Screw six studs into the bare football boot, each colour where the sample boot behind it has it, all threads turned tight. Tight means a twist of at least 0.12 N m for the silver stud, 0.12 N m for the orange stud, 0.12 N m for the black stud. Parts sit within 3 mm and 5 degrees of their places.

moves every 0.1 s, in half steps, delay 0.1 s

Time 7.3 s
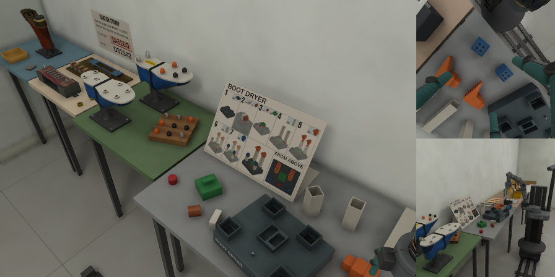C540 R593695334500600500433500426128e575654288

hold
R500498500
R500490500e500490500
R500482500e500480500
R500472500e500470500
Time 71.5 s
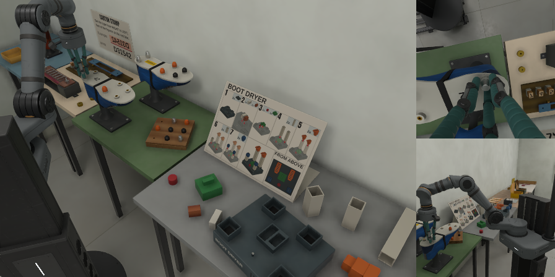C540 R348687592499600500403500524022e347603534

R502500502502534498500
R502500502502534500500
R502500502500538500500e504502499
R502500502500562498500
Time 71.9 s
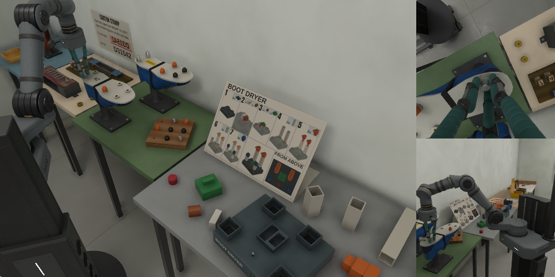C540 R348687592500600500413500549022e346603534

R502500502502588500500
R502500502502600498500
R502500502500602498500
R502500502500602498500
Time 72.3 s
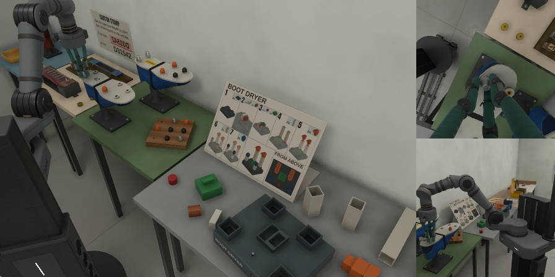C540 R348687592500600500461500592022e345603534

R502500502502602498500
R502500502502602498500
R502500502500604498500
R502500502500604498500e498500500
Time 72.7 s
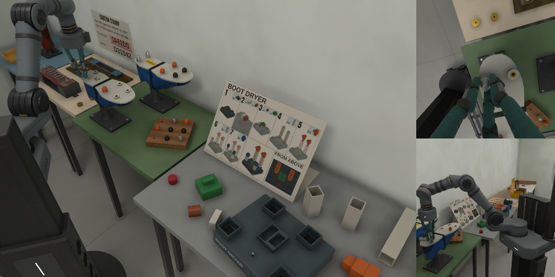C540 R348688592499600500536500593022e343602535

R502500500502602498500
R502500500502602498500
R502500500500604498500
R502500500500602498500
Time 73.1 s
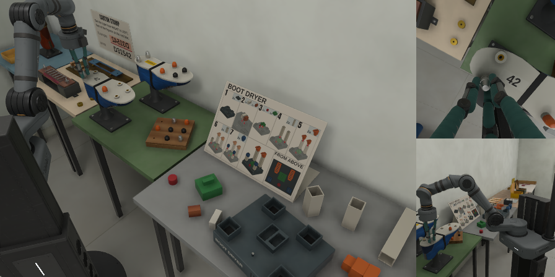C540 R348688592500600500591500542022e342602534

R502500500500600498500
R502500500500586498500
R502500500500564498510
R502500500500534500508
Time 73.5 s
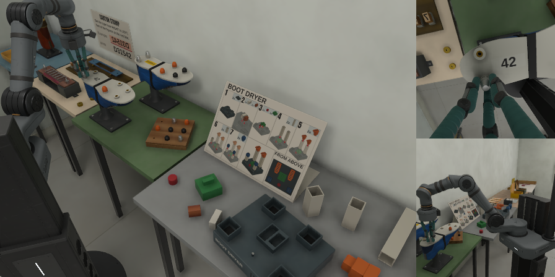C540 R348688592500600500597500475022e340602535

hold
hold
R498500500500500498500
hold
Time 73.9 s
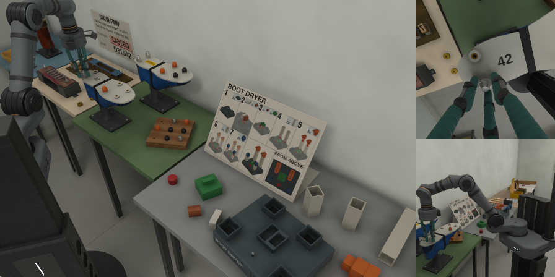C540 R348688592500600500594500466030e340602535

hold
hold
R500500500500464500500
R500500500498428500500
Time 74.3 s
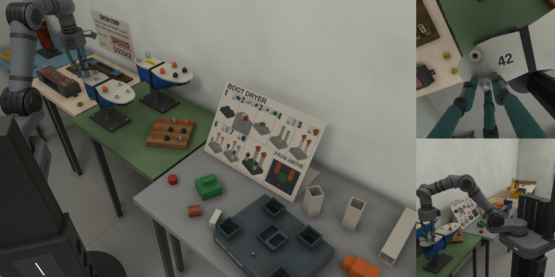C540 R348688592500600500595500469030e339602535

R500500500498406502500
R500500500500398502500
R500500500500394500500
R500500500500392500500
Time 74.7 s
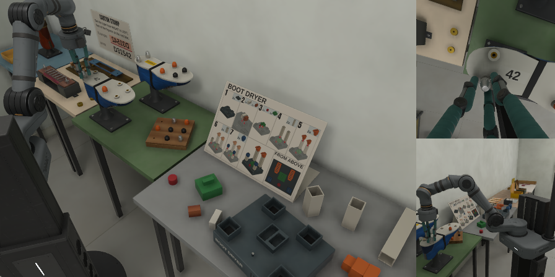C540 R348688592500600500592500539030e341602535

R500500500500394502500
R500500500500394502500
R500500500500394500500
R500500500500394500500
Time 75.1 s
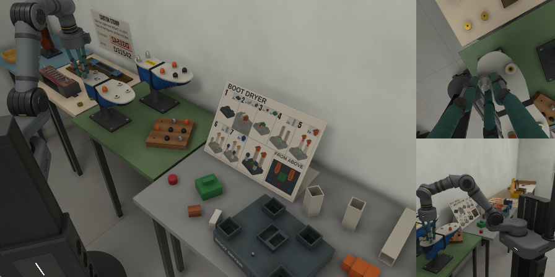C540 R348688592500600500536500593030e343602534

R500500500498394500500e516506499
R500500500498394500500
R502500502500392502500
R500500500500392502500
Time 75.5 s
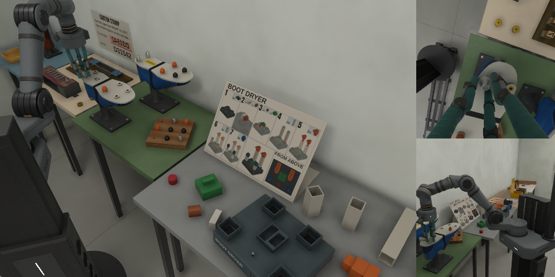C540 R348688592500600500458500591030e345603534

R498500500500394500500
R500500500498394500500
R502500500498394500500
R500500500498394502500
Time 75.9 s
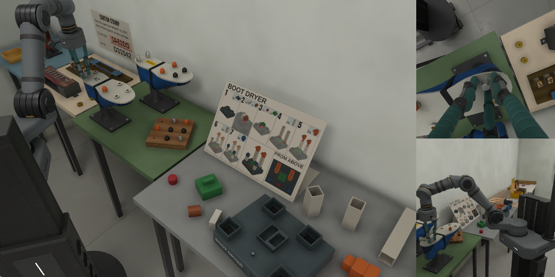C540 R348688592500600500406500533030e347603534

R500500500500394502500
R498500500500394500500
R500500500500394500500
R500500500498392500500
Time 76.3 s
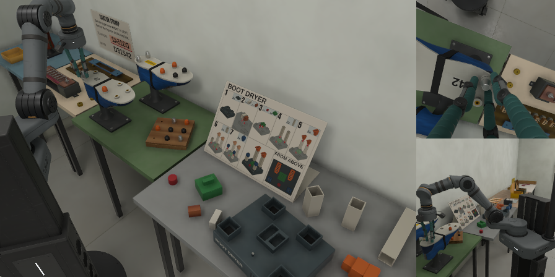C540 R348688592500600500410500455030e348604534

R500500500498392500500
R500500500500394500500
R500500500500394502500
R500500500498400500488
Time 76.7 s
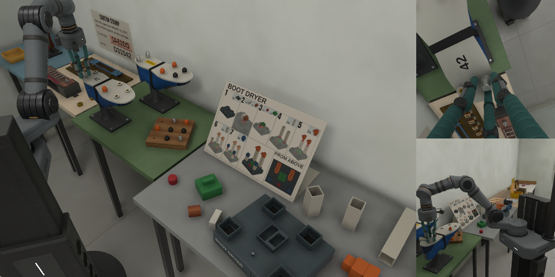C540 R348688592500600500470500405030e348604534

R502500500500436500500
R498500500500472500500
R500500500500492500500
hold
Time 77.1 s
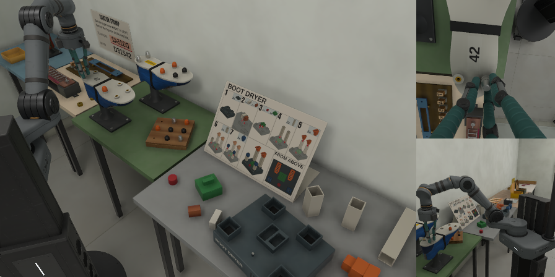C540 R348688592500600500510500401023e349604534

R500500500500500500494
hold
hold
hold
R502500500500536500500
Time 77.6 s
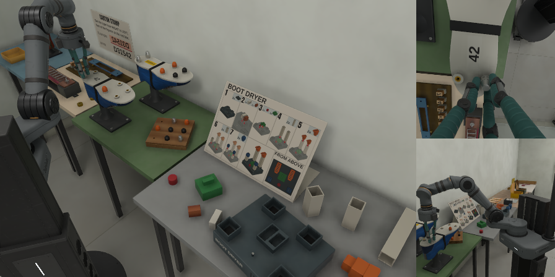C540 R348688592500600500511500401022e349605534

R502500500500572500500
R502500502500590500500e502502500
R502500502500598500500
R502500502500600498500
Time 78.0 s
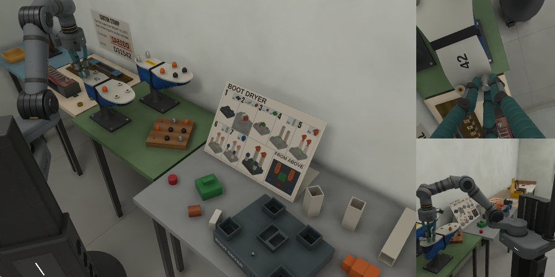C540 R348688592500600500459500409022e349604534

R500500502500602498500
R502500502502602500500
R502500502502604500500
R502500502500604500500
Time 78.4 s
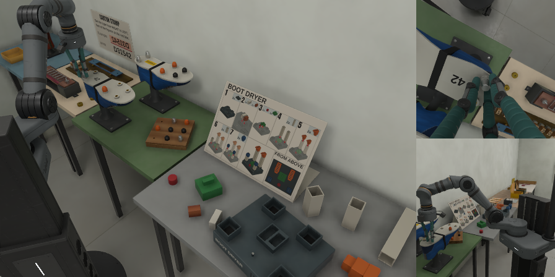C540 R348688592500600500407500463022e348604534

R502500502500602498500
R502500502502602498500
R502500502502604498500e500498498
R502500502502602498500
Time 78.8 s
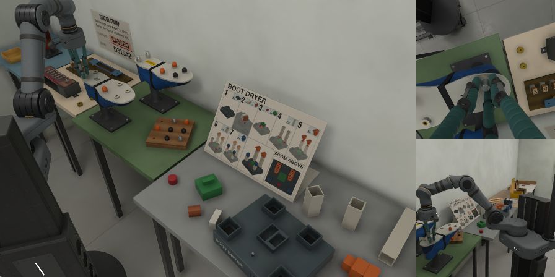C540 R348688592500600500408500539022e346603534

R502500502502602500500
R502500502502604500500
R502500502500604498500
R502500502500602498500
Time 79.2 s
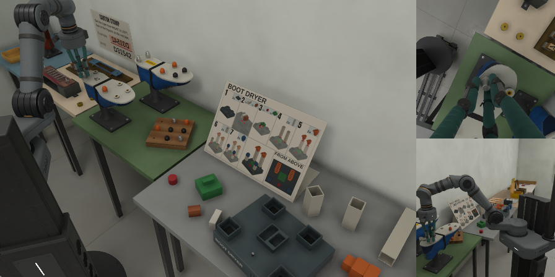C540 R348688592499600500461500592022e346603534

R502500502502602498500
R502500502502604498500
R502500502500604498500
R502500502500602498500
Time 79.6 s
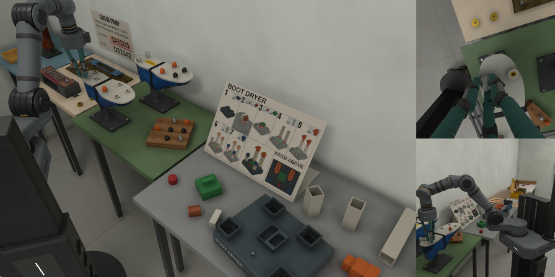C540 R348688592499600500537501593022e344602535

R502500502502602498500
R502500502500602498500
R502500502500602498500
R502500500500602498500e494498499
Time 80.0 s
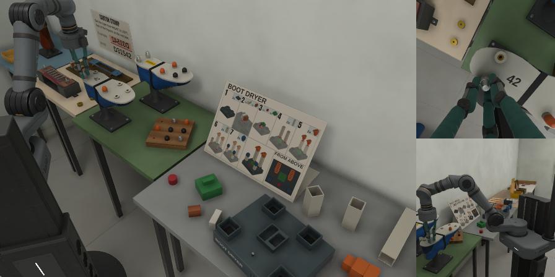C540 R348688592499600500591501541022e342602535

R502500500500600498500
R502500500500584498500
R502500500500564498510
R502500500500536498508
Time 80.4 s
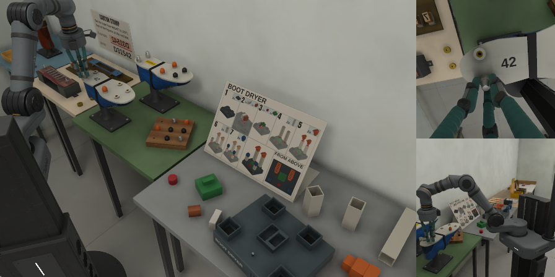C540 R348688592499600500597501475022e340602535

hold
hold
hold
hold
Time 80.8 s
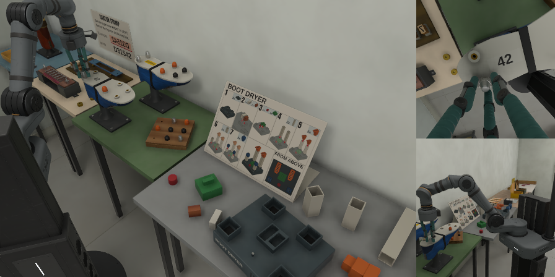C540 R348688592500600500594500465030e340602535

hold
hold
R500500500500466500500
R500500500500428500500
R500500500500406500500
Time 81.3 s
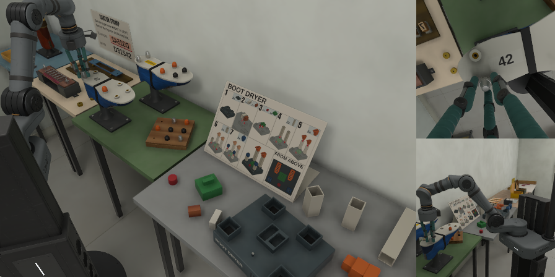C540 R348688592500600500597500474030e340602535

R500500500498398500500
R500500500498394500500
R500500502500394502500
R500500502500394502500
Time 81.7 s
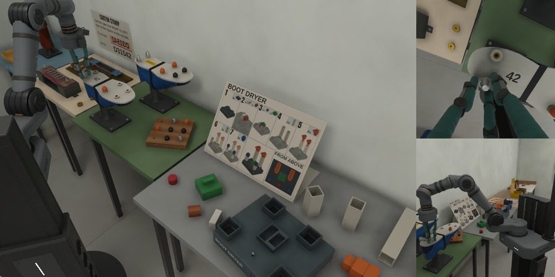C540 R348688592500600500588500547030e341602535

R500500500500392500500
R500500500500392500500
R500500500500394502500e518504497
R500500500498394502500
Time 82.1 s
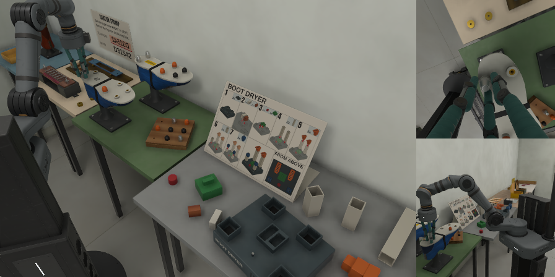C540 R348688592500600500527500596030e343602534

R502500500498394500500
R500500500500394500500
R498500500500394502500
R500498500500394502500
